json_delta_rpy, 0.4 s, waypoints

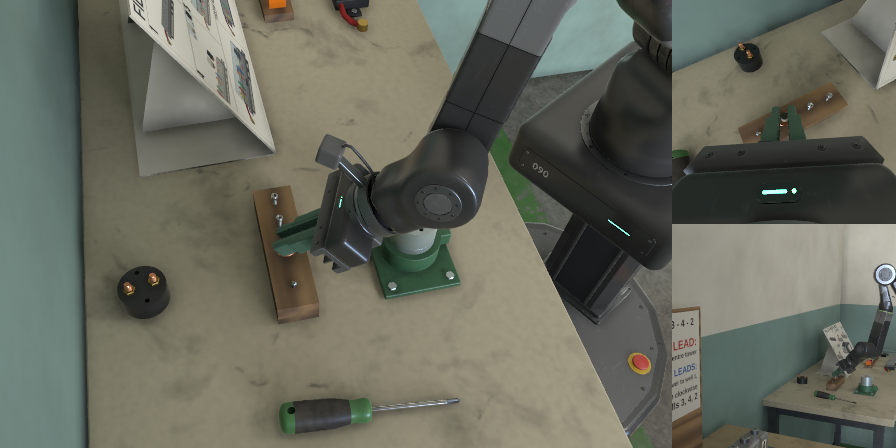R 528 -192 67, 45 -58 -68, -79 -61 0, 10. Camera 803 160 731, -41 -41 -82, -74 67 4

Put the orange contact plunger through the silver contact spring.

{"arm": {"position": {"x": -1.5, "y": 1.7, "z": 36.8}, "rotation": {"roll": -0.1, "pitch": -0.1, "yaw": 0.0}, "grip": 0.00}}
